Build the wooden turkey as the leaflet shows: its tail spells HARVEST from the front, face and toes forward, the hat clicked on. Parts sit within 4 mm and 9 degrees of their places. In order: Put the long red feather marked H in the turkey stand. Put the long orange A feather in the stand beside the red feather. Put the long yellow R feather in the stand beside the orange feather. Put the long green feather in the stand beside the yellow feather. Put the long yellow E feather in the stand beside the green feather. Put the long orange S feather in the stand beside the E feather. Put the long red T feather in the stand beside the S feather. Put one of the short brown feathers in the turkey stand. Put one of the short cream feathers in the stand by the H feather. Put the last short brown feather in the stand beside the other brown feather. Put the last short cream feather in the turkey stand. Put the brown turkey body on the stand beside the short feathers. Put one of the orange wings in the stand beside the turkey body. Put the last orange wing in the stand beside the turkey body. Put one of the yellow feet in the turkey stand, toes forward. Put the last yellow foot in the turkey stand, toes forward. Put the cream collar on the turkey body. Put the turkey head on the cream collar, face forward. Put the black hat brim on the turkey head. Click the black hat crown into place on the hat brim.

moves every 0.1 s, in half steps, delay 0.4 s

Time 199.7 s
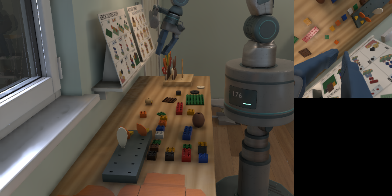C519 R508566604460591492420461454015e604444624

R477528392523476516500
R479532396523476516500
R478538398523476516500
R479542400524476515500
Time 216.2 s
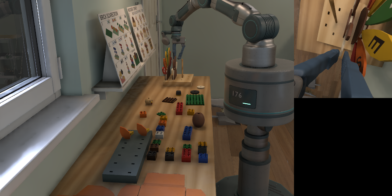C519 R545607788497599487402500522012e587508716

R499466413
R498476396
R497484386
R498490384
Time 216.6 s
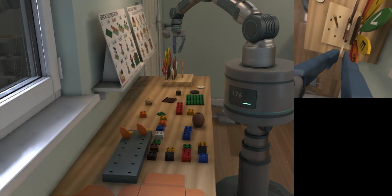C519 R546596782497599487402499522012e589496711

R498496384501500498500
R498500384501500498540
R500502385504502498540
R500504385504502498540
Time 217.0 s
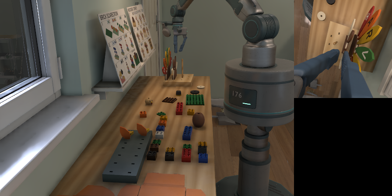C519 R545593759496599488402499522012e589478698

R500506385504502498539
R499508387504500498500
R499508387504500498500
R499508387503502499500
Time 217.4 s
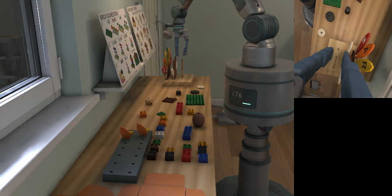C519 R545594736497600491403500522052e589466684

R499510387503502499500
R499512387504502498500
R499512387504502498500
R499512387503502499500
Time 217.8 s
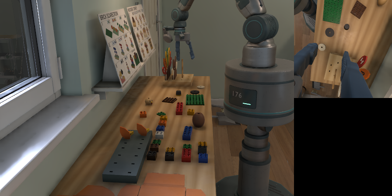C519 R544596712499600495403500523068e589459671

R501512388503502499500
R500512390504502498500
R498514389504500498500
R499514387503500499500
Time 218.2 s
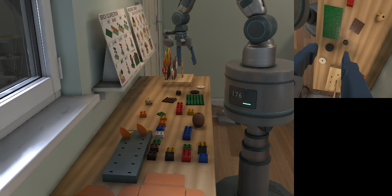C519 R544599688500600499403500525068e587455660

R501514388503502499500
R501514388503502499500
R498516389503502499500
R498516389503502499500
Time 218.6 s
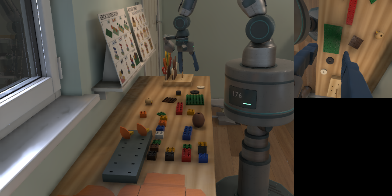C519 R543602665501600503403500525068e584453648

R498516389503502499500
R499516387503502499500
R499518387503502499500
R499520387503502499500
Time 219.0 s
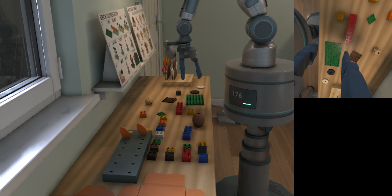C519 R543606642502600506404500527068e580454634

R498520389504502498500
R500520390504502498500
R500522390
R499524394501500498500
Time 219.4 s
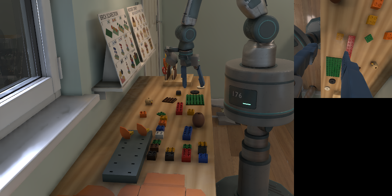C519 R542610618502599510404499528068e576457619

R499524403
R497524416500500500500
R499522433
R500520451
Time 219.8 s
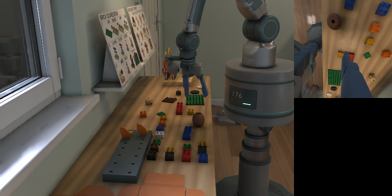C519 R542614596504599514404500529068e573463603

R500518469
R499514486
R500508496
hold
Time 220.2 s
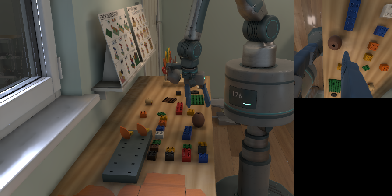C519 R542619581504599514404499529068e572468592

hold
hold
hold
hold
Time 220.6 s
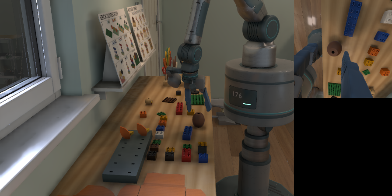C519 R542622579504599514404500529068e570470591

R502498504
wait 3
R502502504
R501510506
R503522507
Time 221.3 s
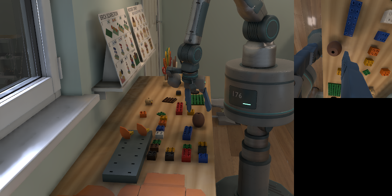C519 R542622579504599514404500529068e570470591

R501530506
R503538507
R504540505
R507534504
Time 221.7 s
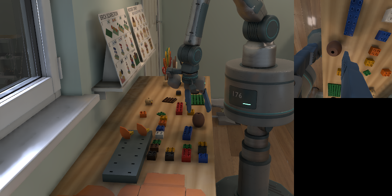C519 R542624580504599514404500529068e569472590

R510526504
R511516502
R507510500
hold
